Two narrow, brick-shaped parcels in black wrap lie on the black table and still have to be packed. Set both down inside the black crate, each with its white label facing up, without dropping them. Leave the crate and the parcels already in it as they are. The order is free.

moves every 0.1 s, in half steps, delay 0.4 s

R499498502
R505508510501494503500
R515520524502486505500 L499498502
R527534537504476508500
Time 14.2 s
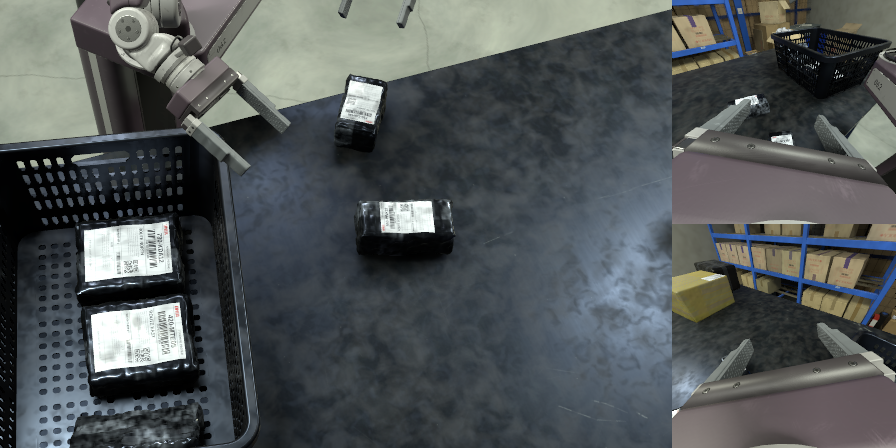C557 R483822493576537447451479415110e429760581 L528860598471538412412524540110e517779661

R535544551505468510500
R537550556504464512500
R535550557504464512500
R534548559507464511500
R533548561507464511500
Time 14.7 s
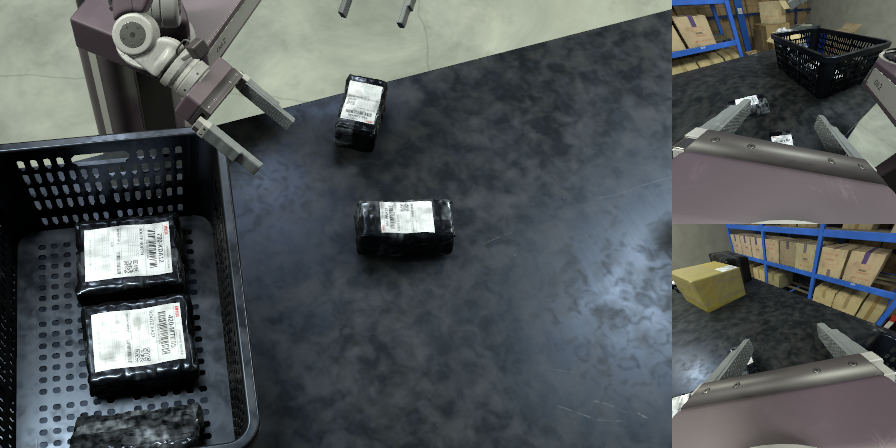C557 R487827499580542457463479410110e429760579 L528860598471538412412524540110e517779661

R533548561506462508500
R532546560506462508500
R530546560506462508500
R530546560504462508500
R530546560504464506500
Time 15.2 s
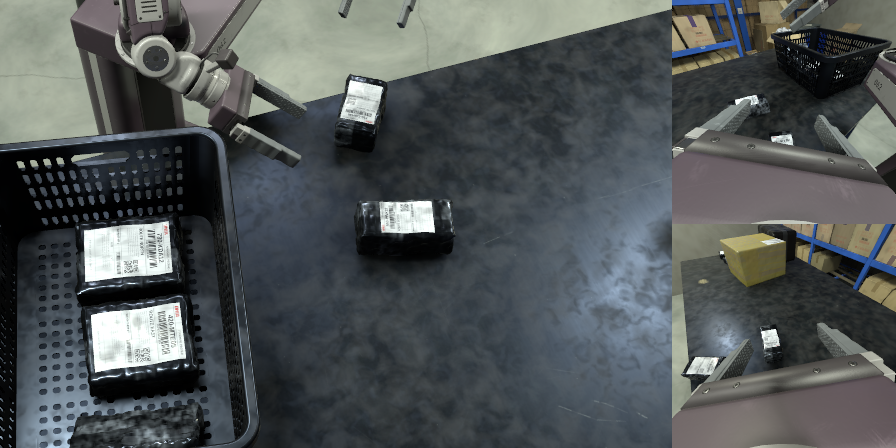C557 R497841514585552487497481402110e431761569 L528860598471538412412524540110e517779661

R529546561504464506500
R526546563504462506500
R525546562504462506500
R525546560504464506500
R525546562504464506500
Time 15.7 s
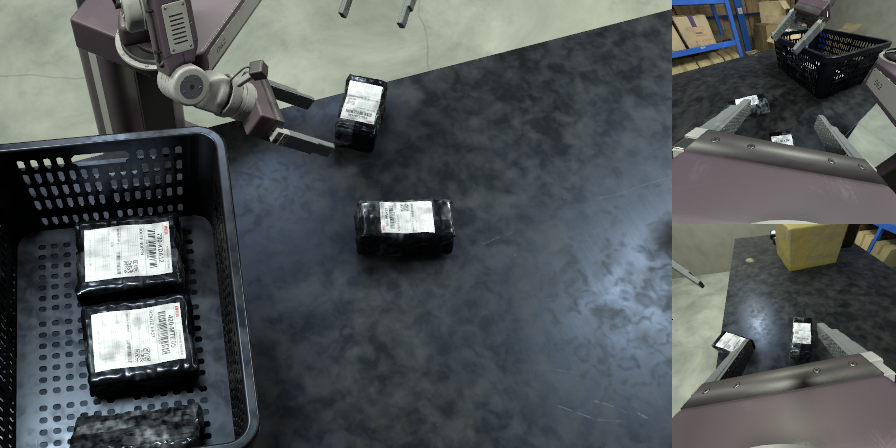C557 R506853530580557518531486406110e437765557 L528860598471538412412524540110e517779661

R525546562504462506500
R525548562502462505500
R522548563503464503500
R522548563503464503500
R522550563501464504500
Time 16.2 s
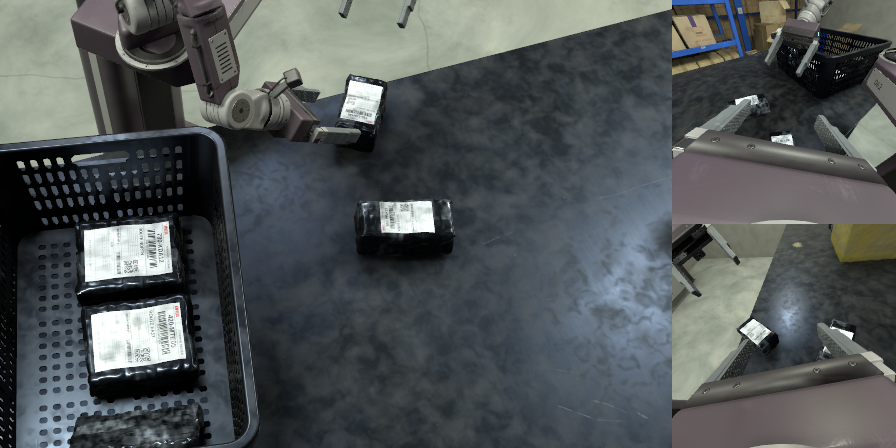C557 R513866546565560546562492422110e448772546 L528860598471539412412524540110e517779661

R521552565501462504500
R521554567501464504500
R521556567499464504500
R519558564499466504500
R516560561499470502500
